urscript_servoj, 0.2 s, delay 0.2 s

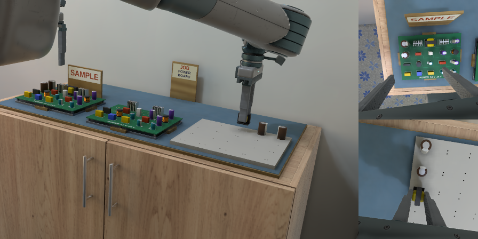R joints 67 48 -74 74 76 -84 -61, 679 -433 69, 0 0 -100, -100 9 0, 30. L joints 66 44 -63 100 74 -102 50, 617 283 169, 0 0 -100, 0 -100 0, 128. Torso joints 775. Base. Camera -573 -622 446, 90 30 -31, 33 -94 8
servoj([1.1609, 0.8432, -1.2934, 1.2848, 1.3205, -1.4594, -1.0584]) # right
rq_move(196) # right
servoj([1.1467, 0.7692, -1.0991, 1.7414, 1.2957, -1.7777, 0.8713]) # left
rq_move(0) # left
set_torso([0.775])
set_base([0.000, 0.000, 0.0000])

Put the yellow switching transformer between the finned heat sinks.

servoj([1.2669, 0.8340, -1.2902, 1.4357, 1.3628, -1.5937, -0.9059]) # right
rq_move(204) # right
set_base([0.000, 0.000, 0.0003])
